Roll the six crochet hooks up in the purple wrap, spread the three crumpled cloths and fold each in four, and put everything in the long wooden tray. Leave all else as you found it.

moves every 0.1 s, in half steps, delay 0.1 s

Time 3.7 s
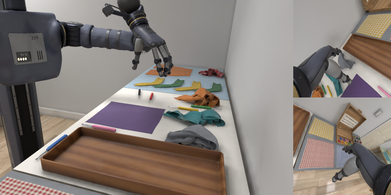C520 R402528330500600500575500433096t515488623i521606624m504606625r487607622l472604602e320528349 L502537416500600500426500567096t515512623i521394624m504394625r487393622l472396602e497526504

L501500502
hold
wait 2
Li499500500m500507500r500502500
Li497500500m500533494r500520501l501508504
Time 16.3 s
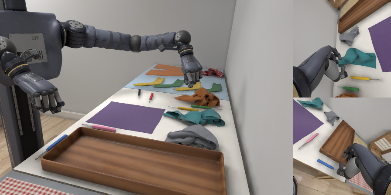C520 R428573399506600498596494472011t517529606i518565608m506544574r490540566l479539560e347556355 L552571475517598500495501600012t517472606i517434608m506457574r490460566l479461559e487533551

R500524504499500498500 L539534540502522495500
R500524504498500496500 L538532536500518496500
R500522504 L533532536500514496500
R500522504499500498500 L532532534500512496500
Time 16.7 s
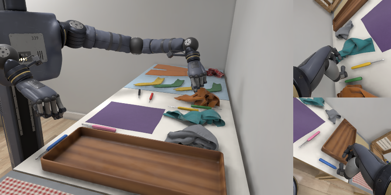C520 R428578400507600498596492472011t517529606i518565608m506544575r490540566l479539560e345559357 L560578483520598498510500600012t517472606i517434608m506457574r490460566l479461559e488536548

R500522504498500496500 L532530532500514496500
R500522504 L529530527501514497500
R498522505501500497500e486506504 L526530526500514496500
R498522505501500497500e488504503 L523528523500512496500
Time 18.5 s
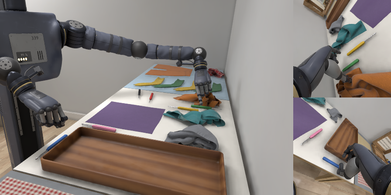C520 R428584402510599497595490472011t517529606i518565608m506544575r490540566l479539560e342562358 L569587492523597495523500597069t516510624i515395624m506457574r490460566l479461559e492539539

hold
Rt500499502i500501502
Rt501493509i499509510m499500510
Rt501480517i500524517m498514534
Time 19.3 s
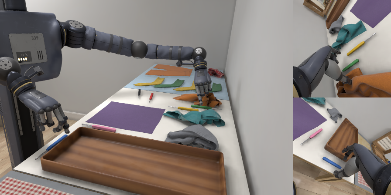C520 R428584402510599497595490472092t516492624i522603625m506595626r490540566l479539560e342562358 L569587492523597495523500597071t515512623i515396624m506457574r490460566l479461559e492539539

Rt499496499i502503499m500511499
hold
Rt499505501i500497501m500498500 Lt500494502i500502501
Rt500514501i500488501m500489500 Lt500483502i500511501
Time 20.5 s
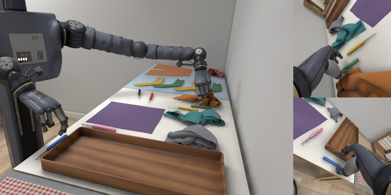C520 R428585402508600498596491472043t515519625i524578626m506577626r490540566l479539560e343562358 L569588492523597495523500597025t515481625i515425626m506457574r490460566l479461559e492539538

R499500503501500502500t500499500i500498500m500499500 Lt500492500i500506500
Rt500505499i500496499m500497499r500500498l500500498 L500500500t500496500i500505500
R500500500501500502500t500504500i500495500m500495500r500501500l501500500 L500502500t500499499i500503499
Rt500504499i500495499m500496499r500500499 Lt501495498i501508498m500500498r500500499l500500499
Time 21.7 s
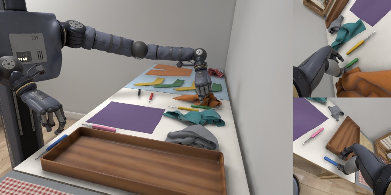C520 R428585402505600499596495472021t515529624i524564625m507565625r490540566l479539560e344562358 L569589492523597495523500597011t515472625i515435626m506457574r490460566l478461560e492539537

R501504502 L502508499
R501502502501500502500 L502506499
R501502502 L503508501
R501502502501500502500 L503506501
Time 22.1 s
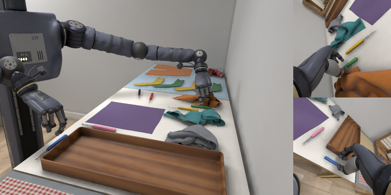C520 R429586403504600499596496472022t515528624i524565625m507565626r490540566l478539559e345562358 L570591492523597495523500597011t515472625i515435626m506457574r490460566l478461560e492540536

L500506500
R500502500501500502500 L500508500
R500502500 L502508499
R501502502
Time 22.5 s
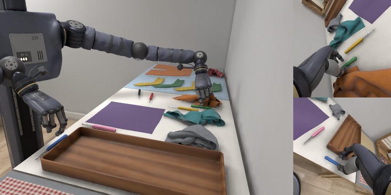C520 R429586403502600499596498472022t515528624i524565625m507565626r490540566l478539559e346562359 L570593492523597495523500597011t515472625i515435626m506457574r490460566l478461560e492540535

hold
hold
hold
R499514498501500502500 L500506500
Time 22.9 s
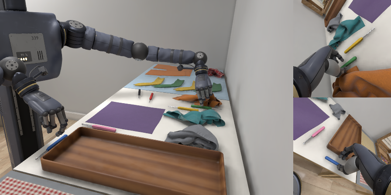C520 R429587403502600499596498472022t515528624i524565625m507565626r490540566l478539559e346563359 L570593492523597495523500597011t515472625i515435626m506457574r490460566l478461560e492540535

R498530496 L501510497t500499500
R498532496501500502500 L501512497
R499528498 L502510499
R500522500501500502500 L502508499
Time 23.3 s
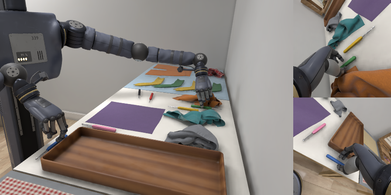C520 R429593403501600500596499472021t515528624i524565625m507564625r490540566l478539559e343565360 L571595492523597495523500597010t515471625i515435626m506457574r490460566l478461560e493541533

R500518500 L502508499
R501518497 L502508499
R501518497m500503500 L503508497
R501514497 L504506498
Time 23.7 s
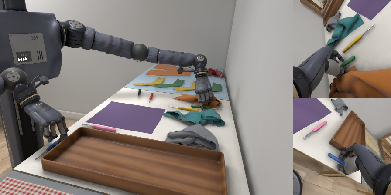C520 R428596403501600500596499472020t515528624i524565625m507563625r490540566l478539559e342566360 L571596491524597494523500597010t515471625i515435625m506457574r490460566l478461560e493541532

R502512499m499504500 L502506499
R504510498
Rm499504501
hold
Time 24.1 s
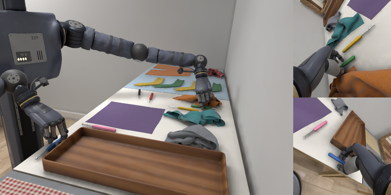C520 R428596403502600500596498472021t515528624i524565625m506565625r490540566l478539559e342566361 L571596491524597494523500597010t515471624i515435625m506457574r490460566l478461560e493541531

Rm500503501
Rt500504500i500497500m500498500 Lt500496500i501504500
Rt500505500i500496500m501496500 L503506501t500495500i501505500
R505506496i500496500m500495500 L503506503i501506500
Rt500504500i500496500m500495500 Lt500495500i501507500
Rt500504500i500496500m500495500 Lt500495500i501507500
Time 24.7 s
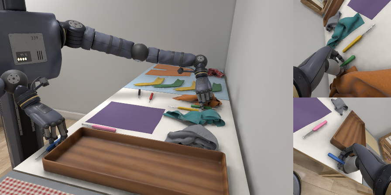C520 R429596402502600500596499472012t515533624i524560625m506560625r490540566l478539559e342566361 L571596491524597494523500597004t515466625i516439626m506457574r490460566l478461560e493541531

Rt500504500i500496500m500495500 Lt500495500i501508500
Rt500501500i500499500m500499500 Lt500501500i501508499
Rt500505498i499499499m500498498 Lt500495498i501508497r500500499l500500499
Rt501510497i499497499m500497498r500500497l501500498 Lt501490496i502512495m500500497r500500497l501500497
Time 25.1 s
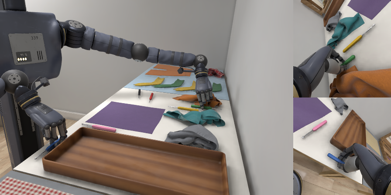C520 R429596402500600500596500472010t515533625i524559625m506558626r490540566l478539559e342566361 L571596491524597494523500597002t515466625i516442627m506457574r490460566l478461560e493541531

Rt501512496i499495498m500495497 Lt501485495i502513495
Rr500500497l501500497 Lm500500497r500500497
Rm499494498r500500497 Lt501488496m500500497r500500497l501500497
Rr500500497l501500498 Lm500500497r500500497
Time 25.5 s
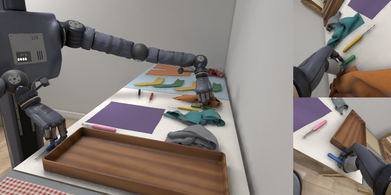C520 R429597402500600500596500472008t515535624i523558625m507558625r490540563l479540557e342566361 L571596491524597494523500597000t515464624i516442626m506456571r490460563l479461557e493541531

Rr500500497l500500498 Lm500500497r500500497
R500500500 L501504502m500500497r500500497l500500498
R498496501t501511497r500501497l500500498 L499500503
R496492502 L499496503m500500497r500499497l500500498
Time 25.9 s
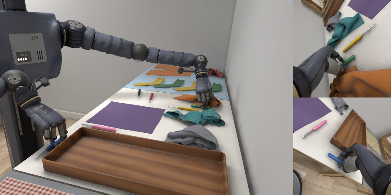C520 R429596403500600500596500472008t515535624i523558625m506558625r490540560l479540555e342566361 L571596491523597494523500597000t515464624i516442626m506456567r491460560l479461554e493541532

R496486502r500501497l500501498 L498490501
R498484501 L497482499t501492498i502510497m500500497l500499499
R498482501 L497480497t500495499i501507498m500499498r499498500
R500478500r499501499l500501499 L494476496500496500500t500494499m500499500l500498500
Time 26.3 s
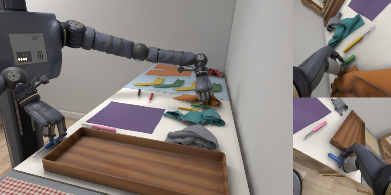C520 R428594403500600500596500472008t515535624i523558625m506558625r490541557l478541552e343565360 L571594492523597495523500597001t515465624i516442626m506456565r491460557l479460552e493540533

R503472501 L489470496500492500500t501493498i501506498m500500502r499499501l500499501e491488539
R503468503 L483464496500490500500r500500501
R503466503 L475462493500490500500
R504470505 L473466492500488500500
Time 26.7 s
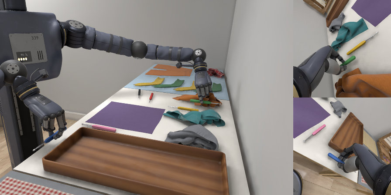C520 R429586403500600500596500472008t515535624i523558625m506558625r490542556l478541552e347563359 L567586490524597497517499599001t515465625i516442626m506456566r490458558l478459553e490538543

R505476507 L473472492498488501500
R507484506 L470480491498482501500
R510490507 L466488491500474500500
R511492506 L462490493500472500500
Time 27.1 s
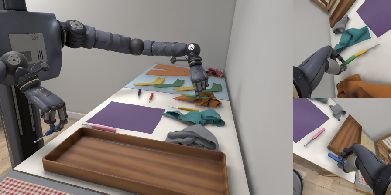C520 R430583404500600500596500472008t515535624i523558625m506558625r490542556l478541552e351562359 L560581489524597500502499600001t515465625i516442626m506456566r490458559l478459553e486535554

R512492508 L458490494500472500500
R516494511 L456492493498472501500
R518494512 L452492490498472501500i501507498m500500501r500500501
R522494510e529494502 L448492490498472501500t501492497i501509497
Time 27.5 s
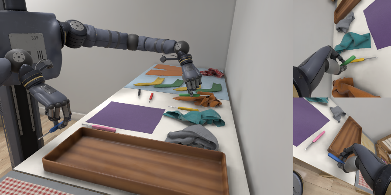C520 R433581406500600500596500472008t515535624i523558625m506558625r490542556l478541552e356562360 L552580488524597504484499599001t515465625i516442626m506456566r490458559l478459553e480529563

R523496512 L444492492498472501500t501490497i501510497m500500499r500499499
R525496513 L440494493500472500500t501489497i501511497m500499497r500499498l500500499
R528496514 L437494495500472500500t501488496i502512496m500500497l500499498
R531496515 L434496494499470503500t501487496i502513495m500499498r500499498
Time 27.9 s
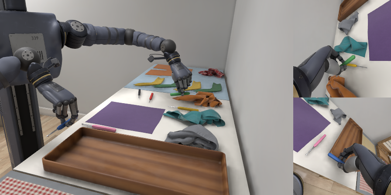C520 R440580409500600500596500472008t515535624i523558625m506558625r490542556l478541552e364562362 L538578486523597510461500592001t515464624i516442626m506455564r490458558l478459552e475522570

R531496517 L431496493499470503500
R533498516 L427496493500470500500t501488496m500500499
R534498518 L422498493500470500500i502512496m500500499
R537498519 L421500493501472502500
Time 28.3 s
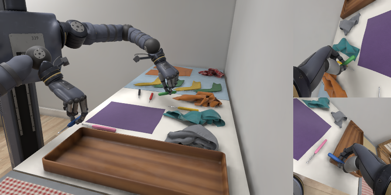C520 R447580413500600500596500472008t515535624i523558625m506558625r490542556l478541552e372562365 L522577485520597514441500581001t515465624i516443626m507455563r490457556l478458551e472518573

R534500518 L425500494499474503500
R522500510 L455500496498482501500
L484498498
Rt500510497m500494497r500501499l500500499 Lt501489497i502511497
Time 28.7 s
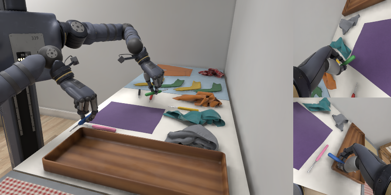C520 R452579416500600500596500472008t515535624i523558625m506558625r490542556l478541552e377562368 L511577484518597516431500573001t515464624i516442626m507455563r490457556l478458551e472518573

Lt501493498i501507498
Lt501494498i501506498m500501502r500501501l501501501
L500500500m500501503r500501502l501501502
L500502500
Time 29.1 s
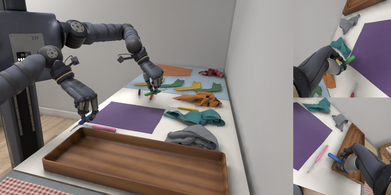C520 R452579415500600500596500472008t515535624i523558625m506558625r490543555l478541551e376562368 L511577484517597516431500573001t515465624i516442626m507455564r490457557l478459552e472518573

R500502500e496492500 Lm500500502e501496497
Re494488501 Le503488497
Re490486502 Le505482496
Re488484503 Le507478495
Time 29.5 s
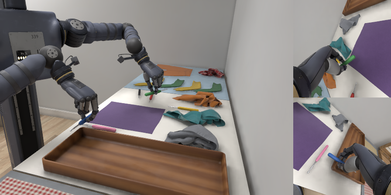C520 R452580416500600500596500472008t515535624i523558625m506558625r490543555l478541551e375560368 L511577484517597516431500573001t515465624i516442626m507456566r490458558l479459553e473516572

Re485480505 Le507474495
Re485478505 Le506474493
Re485478505 Le506474493
Re485478505 Le506476493
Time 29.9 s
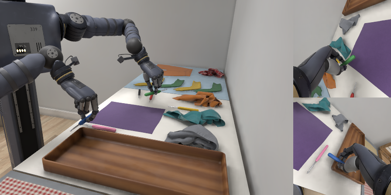C520 R452580415500600500596500472008t515535624i523558625m506558625r490543555l478541551e372555368 L511577484517597516431500573001t515465624i516442626m507456566r490458558l479459553e474510571

Re486478504 Le506478493
R500500500e489480505 Le504482494
R498498501e493484503 L500498500e505486496
Re495490502 Le503490497
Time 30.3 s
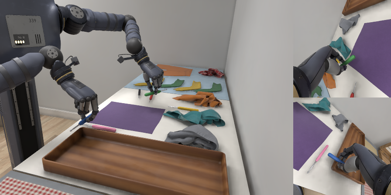C520 R452580416500600500596500472008t515535624i523558625m506558625r490543555l478541551e370551369 L511577484517597516431500573001t515465624i516442626m507456566r490458558l479459553e475506570

hold
hold
hold
hold
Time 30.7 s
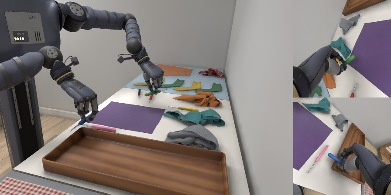C520 R452580416500600500596500472008t515535624i523558625m506558625r490543555l478541551e369550369 L511577484517597516431500573001t515465624i516442626m507456566r490458558l479459553e475505570

hold
R499498498 L499498498
L498500496 B500500502
R498500496 L499500494 B500500504
R497500497500502500500 L500500496502502499500 B500500507
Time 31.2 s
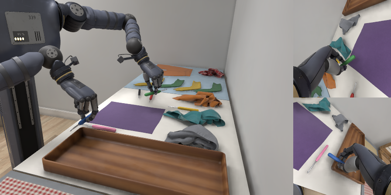C520 R452580415500600500596500472008t515535624i523558625m506558625r490543555l478541551e369550369 L511577484517597516431500572001t515465624i516442626m507456566r490458558l479459553e475506570

R496500495 L501498493 B500500509
R495498493500502500500 L500498489500502500500 B500500511
R492498492500502500500 L499500483500504500500 B500500512
R491500489500504500500 L500500480500504500500 B500500514
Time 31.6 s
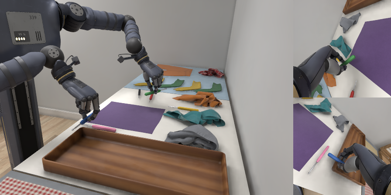C520 R453579417500600500596500473008t515535624i523558625m506558625r490543555l478541551e372550369 L511577486517597517431500572001t515465624i516442626m507456566r490458558l479459553e473508572

R489500485500506500500 L500498476500504500500 B500500515
R486500482500506500500 L501498471500506500500 B500500517
R485500480498506501500 L500500470500506500500 B500500518
R485500480498506501500 L499500468500506500500 B500500520
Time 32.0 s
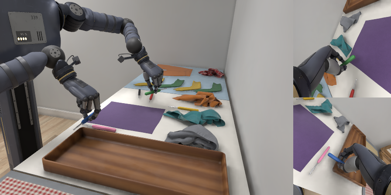C520 R453580418500600500597500474008t515535624i523558625m506558625r490543555l478541551e374550367 L511577488517597518429499571001t515465624i516442626m507456566r490458558l479459553e471513574

R485500480500506500500 L500500465500506500500 B500500520
R483500477500508500500 L501500462500508500500 B500500521
R480500474500508500500 L501498458500508500500 B500500522
R480498474500508500500 L499498457500508500500 B500500523
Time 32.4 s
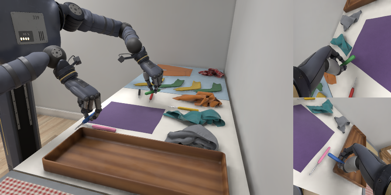C520 R454580418500600500597500475008t515535624i523558625m506558625r490543555l478541551e377550366 L511577488517597518429499570001t515465624i516442626m507456566r490458558l479459553e469519576

R480500474500510500500 L500500456499508498500 B500500524
R480500474500510500500 L500500456499510498500 B500500524
R479500472500508500500 L500500454500510500500e521518469 B500500524
R478500470500508500500e472490482 L501500452500510500500 B500500524
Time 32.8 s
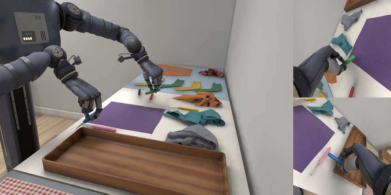C520 R454580419500600500597500475008t515535624i523558625m506558625r490543555l478541551e379550364 L511577489517597518429500570001t515465624i516442626m507456566r490458558l479459553e466524576

R478500470500510500500e474488481 L502498451500510500500 B500500524
R478500470500510500500 L501500452500510500500 B500500523
R477500473500510500500 L501500452498508501500 B500500523
R477500473500510500500 L499500452498508501500 B500500522
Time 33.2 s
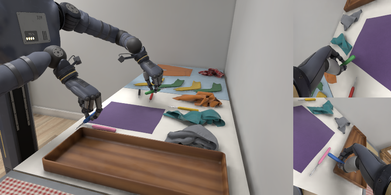C520 R454580419501600500597500475008t515535624i523558625m506558625r490543555l478541551e382548361 L511577489516597517429500570001t515465624i516442626m507456566r490458558l479459553e464529576

R479498472500508500500 L500498454500508500500 B500500521
R481498471498508501500 L500498456499510498500 B500500520
R480500474501508502500 L501500458499510498500 B500500520
R481502478501508502500 L500500461500508500500 B500500519
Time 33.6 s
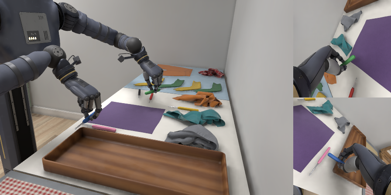C520 R454580418500600500597500475008t515535624i523558625m506558625r490543555l478541551e384546359 L511577489517597517429500571001t515465624i516442626m507456566r490458558l479459553e462532575

R483500477500508500500 L500500461500508500500 B500500517
R483498477499508498500 L501500462500508500500 B500500515
R484500479500508500500 L500498465500506500500 B500500514
R485500480500506500500 L499498468500506500500 B500500512
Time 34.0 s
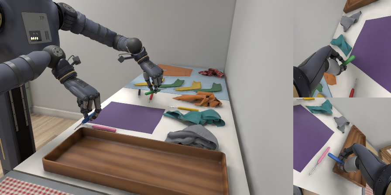C520 R453580418500600500596500474008t515535624i523558625m506558625r490543555l478541551e385545357 L511577487517597517430500571001t515465624i516442626m507456566r490458558l479459553e461534573

R486500484500504500500 L501500471500506500500 B500500510
R489500485500504500500 L500500476500504500500 B500500508
R490500487500504500500 L500500480500504500500 B500500507
R492500491500504500500 L499500483 B500500505
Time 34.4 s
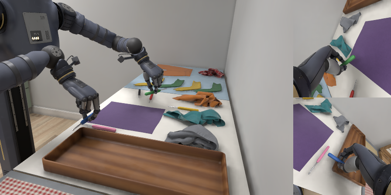C520 R453580417501600500596500473008t515535624i523558625m506558625r490543555l478541551e384544356 L511577485517597517431500572001t515465624i516442626m507456566r490458558l479459553e461536572

R494500492 L499500487500502500500 B500500503
R495500493500502500500 L500500489500502500500
R496498495 L500500491
R497498497500502500500 L499500494500502500500
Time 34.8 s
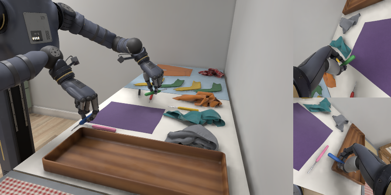C520 R452579416501600500596500472008t515535624i523558625m506558625r490543555l478541551e384543355 L511577484517597517431500572001t515465624i516442626m507456566r490458558l479459553e462536570

L500500496
hold
L500498500
R499500498
hold
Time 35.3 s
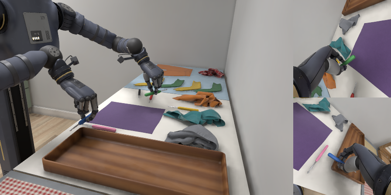C520 R452579415500600500596500471008t515535624i523558625m506558625r490543555l478541551e383543355 L511577483517597517432499573001t515465624i516442626m507456566r490458558l479459553e462536570

hold
R505500491 L471506484500490500500
R510500483 L441512471500478500500
R512500477 L432516464500474500500t500493498i501507498r500500501
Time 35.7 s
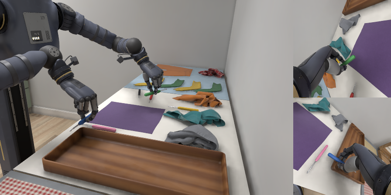C520 R453580414500600500596500471008t515535624i523558625m506558625r490543555l478541551e382542354 L505579480516597518426499567001t515465624i516442626m507456566r490458558l479459553e462540567

R512498477 L436514465500476500500t500492498i501509498
R513498479t499510497i500496499 L440518467500476500500t500493498i501507498m500500499r499500500
R513500479 L444518472500474500500
R511500480 L447518473500474500500
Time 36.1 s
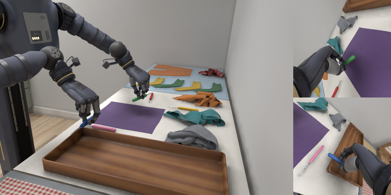C520 R455579409500600500596500471008t515535624i524558625m506558625r490543555l478541551e381540352 L493582474513597520416500554001t515465624i516442626m507456566r490458559l479459553e461548557

R511500480 L449520474500476500500m500500501
L455520476502476499500
L458522479502476499500
R500500500 L456524480500482500500e489522461
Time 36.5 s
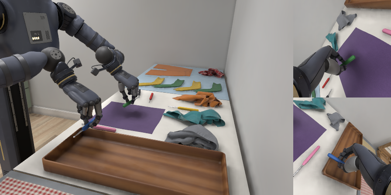C520 R457579406500600500596500471008t515535624i524558625m506558625r490543555l478541551e380538352 L482586469509597522407500537001t515465624i516442626m507456566r490458559l479459553e459555546

L457526482500490500500
L467524484500494500500
L475522489501494502500
L487520495
